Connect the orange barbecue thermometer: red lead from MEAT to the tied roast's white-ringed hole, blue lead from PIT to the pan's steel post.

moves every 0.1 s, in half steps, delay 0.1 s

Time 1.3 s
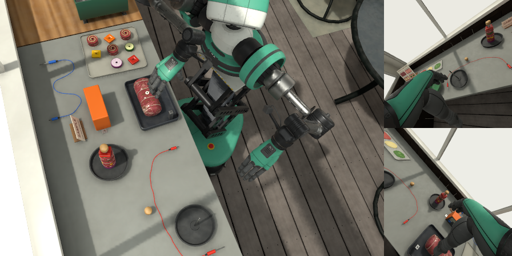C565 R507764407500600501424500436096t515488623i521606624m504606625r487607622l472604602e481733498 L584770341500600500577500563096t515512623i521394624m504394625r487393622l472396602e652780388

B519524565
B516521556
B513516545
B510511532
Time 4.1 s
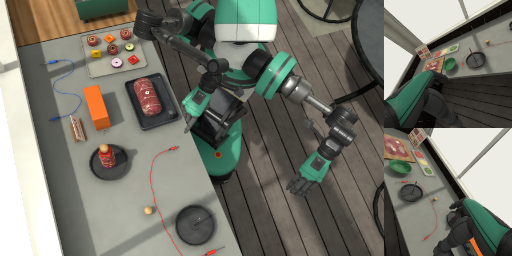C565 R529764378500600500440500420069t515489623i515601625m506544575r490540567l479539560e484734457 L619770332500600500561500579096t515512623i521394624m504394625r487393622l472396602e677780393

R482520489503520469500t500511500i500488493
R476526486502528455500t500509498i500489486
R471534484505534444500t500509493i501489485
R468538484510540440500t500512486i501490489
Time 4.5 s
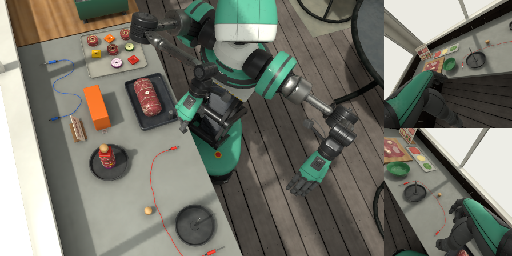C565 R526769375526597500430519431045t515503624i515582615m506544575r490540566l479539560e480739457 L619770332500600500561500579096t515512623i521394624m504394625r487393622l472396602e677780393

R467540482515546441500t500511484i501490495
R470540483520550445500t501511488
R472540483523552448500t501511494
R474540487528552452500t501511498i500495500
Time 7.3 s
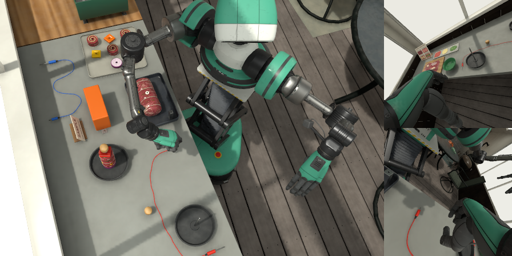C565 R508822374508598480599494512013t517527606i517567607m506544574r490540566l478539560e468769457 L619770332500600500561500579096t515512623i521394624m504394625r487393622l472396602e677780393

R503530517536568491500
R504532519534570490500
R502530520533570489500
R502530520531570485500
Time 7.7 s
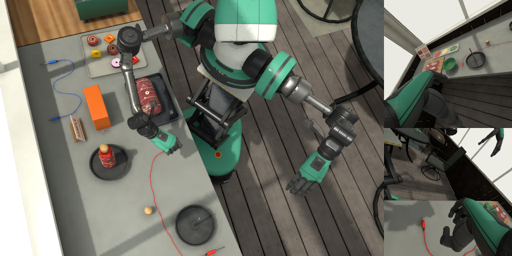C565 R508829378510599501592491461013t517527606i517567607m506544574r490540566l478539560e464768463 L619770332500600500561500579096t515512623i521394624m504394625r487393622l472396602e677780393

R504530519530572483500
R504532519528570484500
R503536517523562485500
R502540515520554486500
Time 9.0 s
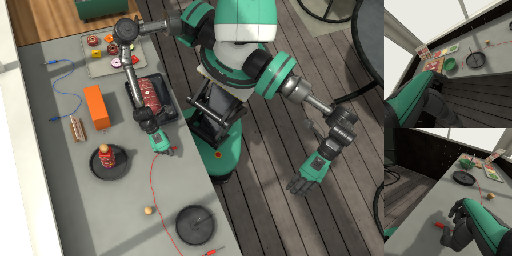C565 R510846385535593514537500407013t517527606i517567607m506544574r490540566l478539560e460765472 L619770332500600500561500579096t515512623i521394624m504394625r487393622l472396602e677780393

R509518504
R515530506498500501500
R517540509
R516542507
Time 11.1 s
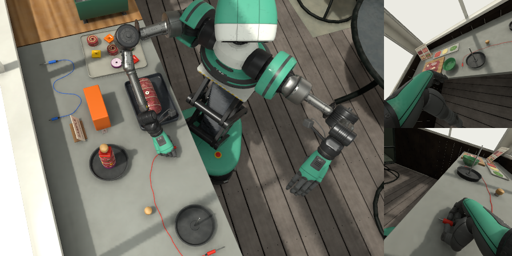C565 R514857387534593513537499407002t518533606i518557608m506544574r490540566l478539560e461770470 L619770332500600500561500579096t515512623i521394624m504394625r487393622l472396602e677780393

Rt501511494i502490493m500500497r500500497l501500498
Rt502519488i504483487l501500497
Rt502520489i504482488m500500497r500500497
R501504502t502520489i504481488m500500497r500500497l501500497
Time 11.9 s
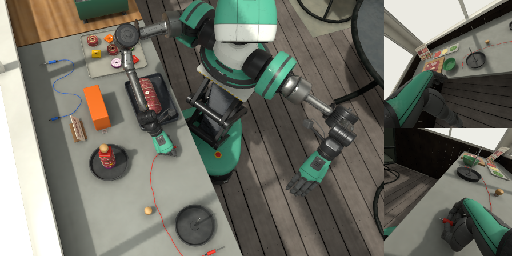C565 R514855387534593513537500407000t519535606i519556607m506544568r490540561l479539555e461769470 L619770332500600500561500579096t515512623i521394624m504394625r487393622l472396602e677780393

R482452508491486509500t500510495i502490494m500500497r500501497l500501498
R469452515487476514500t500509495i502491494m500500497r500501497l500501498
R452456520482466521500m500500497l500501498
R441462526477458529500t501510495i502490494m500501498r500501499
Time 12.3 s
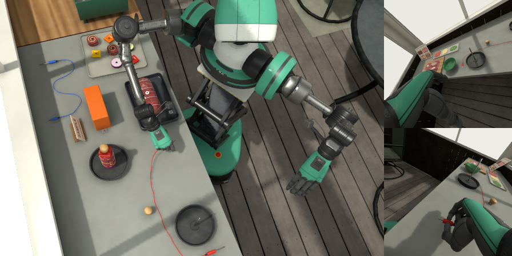C565 R509845389525596511549497413000t518535606i519556608m506544564r490541557l479540552e459765475 L619770332500600500561500579096t515512623i521394624m504394625r487393622l472396602e677780393

R436466529475454533500r499501499l500501499
R434468530473452534500t501511494i502489493r499502499
R433468528475450533500t502514492i502487492
R433468531476450534500t502516490i502485490l500501500
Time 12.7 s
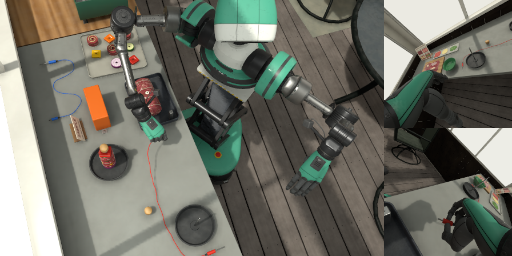C565 R494838394501600496576496435000t518535606i519556607m506545563r490542556l478541551e456763485 L619770332500600500561500579096t515512623i521394624m504394625r487393622l472396602e677780393

R434470533477450536500t503518489i504484489r500501500
R435470536477450536500t503520487i504482487
R441472542479450537500i505481486
R444472547481450536500
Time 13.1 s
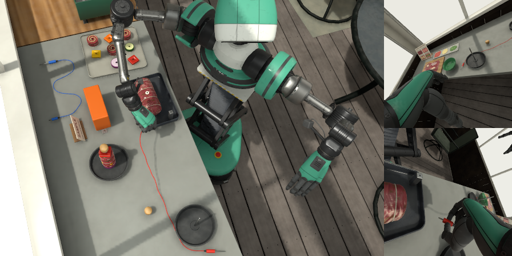C565 R480832400481595475593509466000t518536605i519556607m506545563r490543556l478542551e455764496 L619770332500600500561500579096t515512623i521394624m504394625r487393622l472396602e677780393

R450472553482450538500
R454472560482450538500
R456472564485448538500
R457474566488448539500
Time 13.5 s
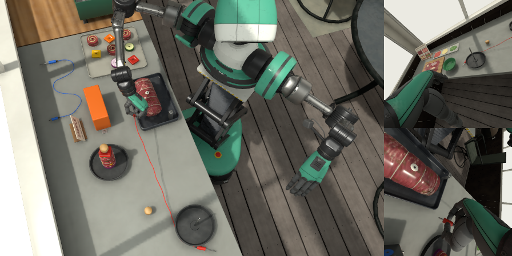C565 R469825411470583453595532498000t518536605i519556607m506545563r490543556l478542551e456765511 L619770332500600500561500579096t515512623i521394624m504394625r487393622l472396602e677780393

R458474565489448538500
R459474566492450539500
R457474566494448538500
R457476566496448539500
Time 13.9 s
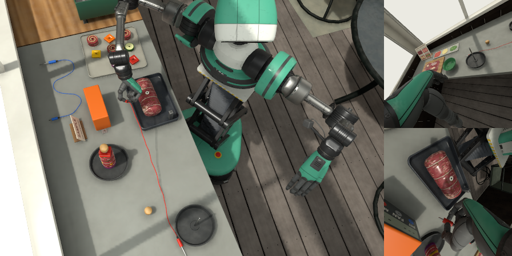C565 R460819424470570435577558527000t518536605i519556607m506545563r490543556l478542551e459768526 L619770332500600500561500579096t515512623i521394624m504394625r487393622l472396602e677780393

R459488562499448539500
R460502555501448538500
R464524546504448539500
R468542536505448538500
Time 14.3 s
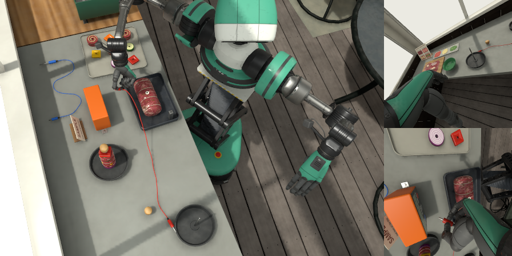C565 R451817436479562424543575550000t518536605i519556607m506545563r490543556l478542551e465772538 L619770332500600500561500579096t515512623i521394624m504394625r487393622l472396602e677780393

R471560530510448538500
R471570526512450537500
R473574522514452533500
R476572518515458531500
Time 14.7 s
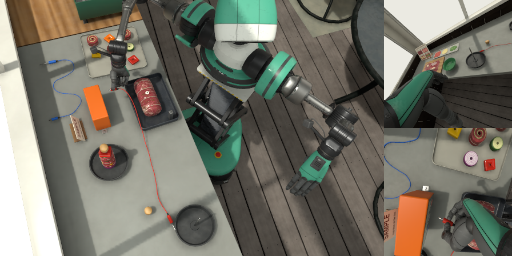C565 R445830442492563423500578563000t518536605i519556607m506545563r490543556l478542551e469775544 L619770332500600500561500579096t515512623i521394624m504394625r487393622l472396602e677780393

R479564512511468524500
R483558507509480516500
R487548501505490509500
R490538499502496503500
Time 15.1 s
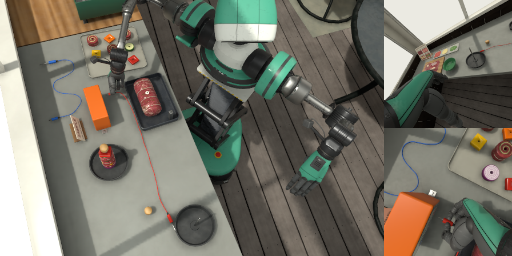C565 R442844445498568427475571566000t518536605i519556607m506545563r490543556l478542551e468776543 L619770332500600500561500579096t515512623i521394624m504394625r487393622l472396602e677780393

R492524498t502518489i504482488
R495514498t501514492i503486491m500501499r500501499l500500499
Rt501510495i502490494m500501498r500501498
Rt501508496i502491495m500501499r500501499
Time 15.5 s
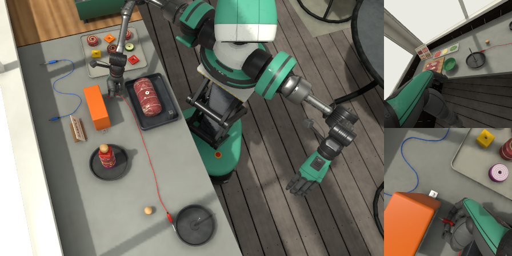C565 R440849444498568427474571566000t518536606i519556608m506545562r490543556l478542551e467776541 L619770332500600500561500579096t515512623i521394624m504394625r487393622l472396602e677780393

hold
R500500500t501509495m500499501r500500501
hold
hold
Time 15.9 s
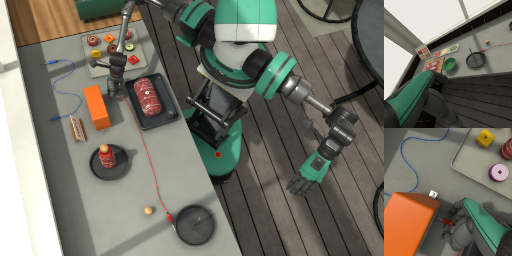C565 R440849444498568427474571566000t518535606i520556608m506545562r490544555l478542550e467776541 L619770332500600500561500579096t515512623i521394624m504394625r487393622l472396602e677780393

R498498501
R494498501
R486498499500502500500
R482498496
R486500496
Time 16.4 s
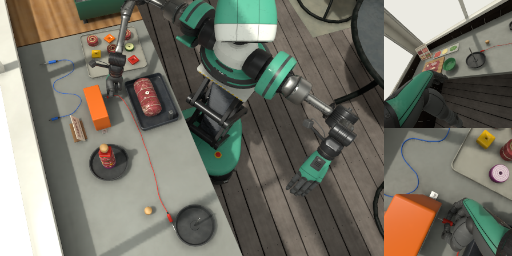C565 R439849444498568427475571566000t518535606i520556608m506545562r490544556l478542550e467776541 L619770332500600500561500579096t515512623i521394624m504394625r487393622l472396602e677780393

R491500496
hold
Rt502511494i501489493l501500501
Rt502514492i502487491
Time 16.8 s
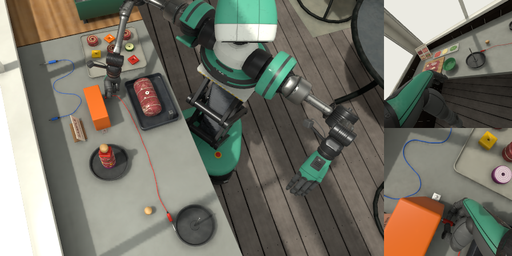C565 R437849444498568427475571566000t518535606i520556608m506545562r490544556l478542550e466775540 L619770332500600500561500579096t515512623i521394624m504394625r487393622l472396602e677780393

Rt503516491i502485489
Rt503518489i502483487
Rt503520488i504482487r500499500
Rt503521487i504481486
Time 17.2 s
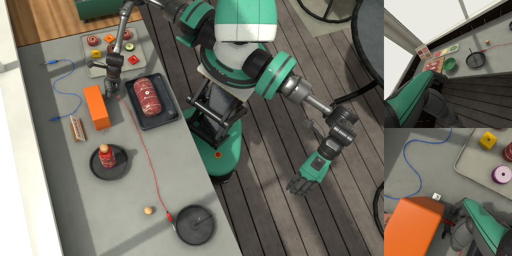C565 R437849443498568427475571566000t518535606i519556607m506545562r490544556l478542551e466775540 L619770332500600500561500579096t515512623i521394624m504394625r487393622l472396602e677780393

Rt504522485i505479484
R496498497500502500500t504523484i505478483
R495498496501504497500t505525483i506476482
R492496493501506497500
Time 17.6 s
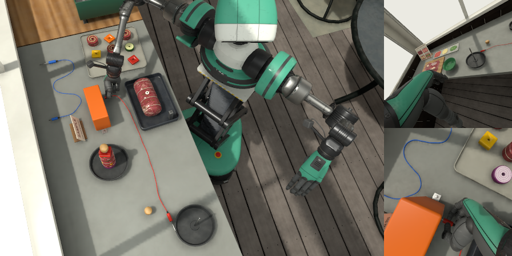C565 R437849443497568427475571566000t518536606i519556608m506545562r490543556l478542551e466775539 L619770332500600500561500579096t515512623i521394624m504394625r487393622l472396602e677780393

R485494490502508499500
R481494487499508503500
R481492486497506504500
R477490483497506506500
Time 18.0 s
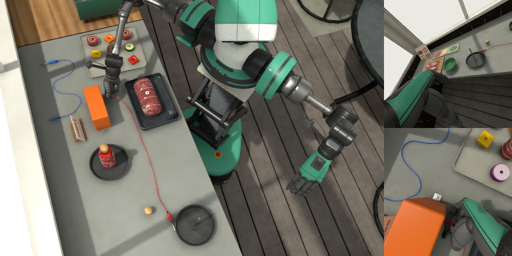C565 R436848442495569428479570568000t518537606i518556608m506545562r490543556l478542551e465775537 L619770332500600500561500579096t515512623i521394624m504394625r487393622l472396602e677780393

R471490482t503524482i506475480
R470490480497504506500
R473490481
R479490482
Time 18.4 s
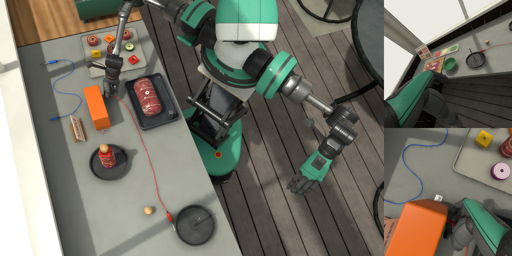C565 R434848442490568427480570568000t515538605i518558609m506545562r490543556l478542551e464775536 L619770332500600499561501579096t515512623i521394624m504394625r487393622l472396602e677780393

hold
hold
R494492490500494500500
R502494495500490496500
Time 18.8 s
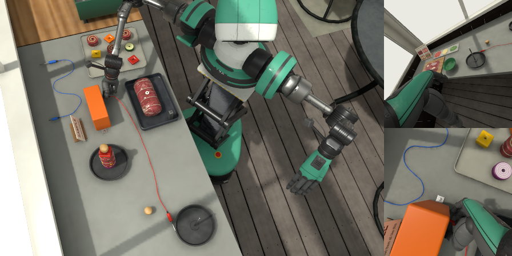C565 R433848441489568427480570568000t514539605i518559609m506545562r490543556l478542551e464775536 L619770332500600499561501579096t515512623i521394624m504394625r487393622l472396602e677780393

R505496497502488495500
R509498500500490496500
R509498500501494497500
hold
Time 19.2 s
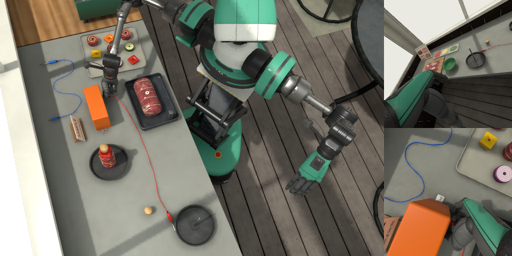C565 R434848442496568427478571567000t516538605i518558609m506545562r490543556l478542551e464775537 L618770332500600500561500579096t515512623i521394624m504394625r487393622l472396602e677780393

hold
Rt503518488i504479486
Rt501507496i501492496
Rt500499500i499500500
Rt500499500i500501500
Rt500498500i500502500
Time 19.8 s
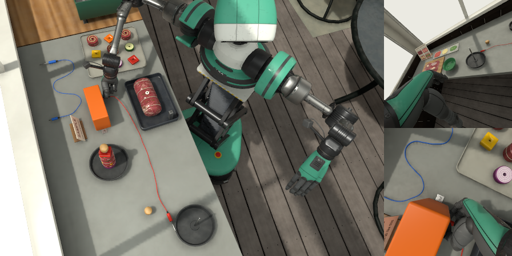C565 R434848442497569427478571567000t517538606i518558609m506545562r490543556l478542551e464775537 L619770332500600500561500579096t515512623i521394624m504394625r487393622l472396602e677780393

R505498497t500498500i500502500
Rt500494500i500504499m500500502r500499501l500499501
Rt500490502i499508498m500499506r500500503
Ri499508498m500498507r500499504l501498505
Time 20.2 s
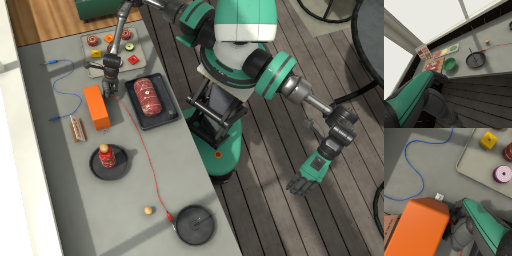C565 R435848442497569427478571567004t517535605i518562609m506545563r490543556l478542551e464775537 L619770332500600500561500579096t515512623i521394624m504394625r487393622l472396602e677780393

Rt500495500i499505499m500498508r500497504l500499503
Ri499500500m500500506r500498506l501499506
R498496505i500498500m500501504
R500490512m500501502r500500504l501499504
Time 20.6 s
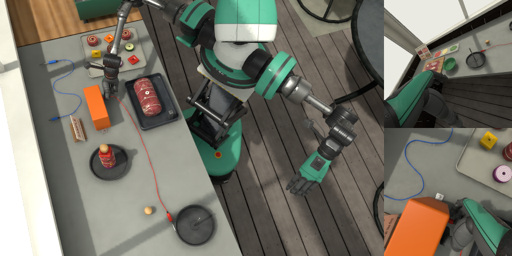C565 R435848441497569427478570567014t517527606i517569607m506543572r490540561l478540555e464775537 L619770332500600500561500579096t515512623i521394624m504394625r487393622l472396602e677780393

R506480519i500499500m500500501l500500502
R514472522500498500500m500500501
R526466513502494503500r500500501l500500501
R536462498502486508500
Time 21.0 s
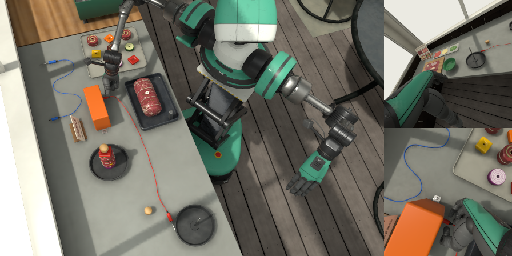C565 R436844445498569427478570567014t517527606i517568607m506543574r490540565l479539559e467775541 L619770332500600500561500579096t515512623i521394624m504394625r487393622l472396602e677780393

R545462470504478511500
R554464445507468517500
R562466422507462521500
R565466411508456523500
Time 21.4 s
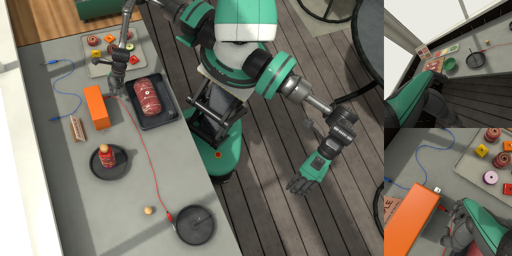C565 R445836440503571430462566565014t517527606i517568607m506543574r490540566l479539560e466774539 L619770332500600500561500579096t515512623i521394624m504394625r487393622l472396602e677780393

R568466404509454525500e456474405
R568466404509454525500e462468400
R569466406509456525500e471468390
R567468407508456523500e480468392
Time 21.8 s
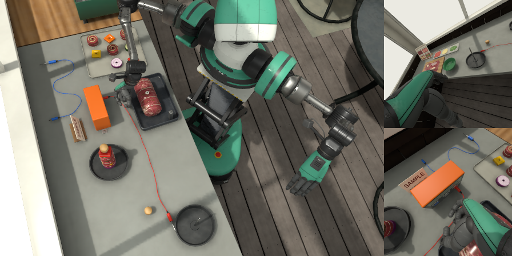C565 R460830421512577437432553551014t517527606i517568607m506543574r490540566l479539560e457769520 L619770332500600500561500579096t515512623i521394624m504394625r487393622l472396602e677780393

R560470416507460521500
R552474429505466518500
R539482451505476513500
R524488468502484508500
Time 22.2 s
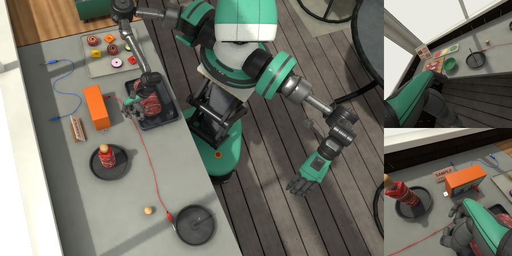C565 R473824404517582446413538531014t517527606i517568607m506543574r490540566l479539560e455764499 L619770332500600500561500579096t515512623i521394624m504394625r487393622l472396602e677780394

R510494485
hold
R500498500500500500500
hold
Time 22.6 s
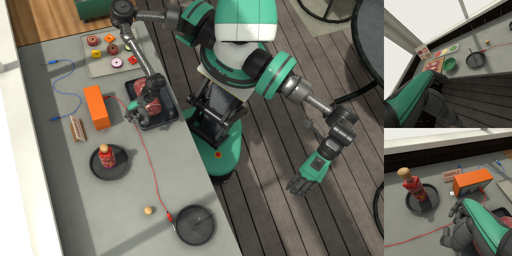C565 R476822399517583448410535525014t517527606i517568607m506543574r490540566l479539560e455762494 L619770332500600500561500579096t515512623i521394624m504394625r487393622l472396602e677780394

B500500501
B502502511
B505505529
B507507546
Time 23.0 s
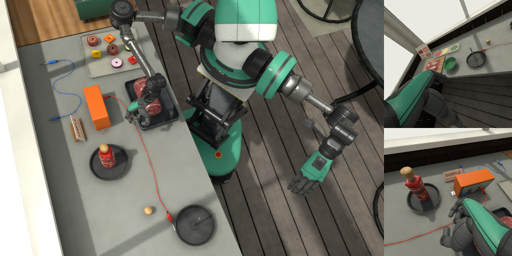C565 R477822397519583448409535523014t517527606i517568607m506543574r490540566l479539560e455762492 L622770333500600499559500580096t515512623i521394624m504394625r487393622l472396602e678780394

B508509553
B508508550
B507506538
B503503519
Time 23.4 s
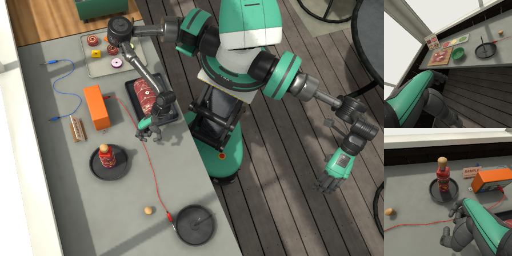C565 R491822378526584452407534510014t517527606i517568607m506543574r490540566l479539560e455762470 L643771335500600500547500588096t515512623i521394624m504394625r487393622l472396602e689780404

hold
hold
hold
hold
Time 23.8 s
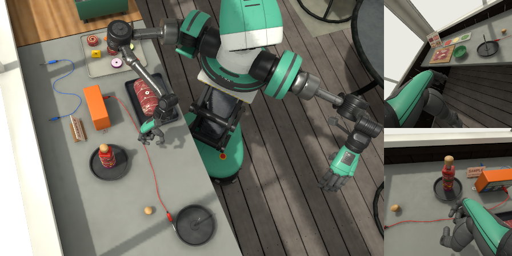C565 R492822377527584452407535509014t517527606i517568607m506543574r490540566l479539560e455762465 L645770336500600499546500589096t515512623i521394624m504394625r487393622l472396602e692780407

hold
R500492500t500501500i500499500
R500484500t501504499i501496499m500500499r500500498l500500498
R502480492501498502500t500501500i500498500m499500500r500500499l500500499
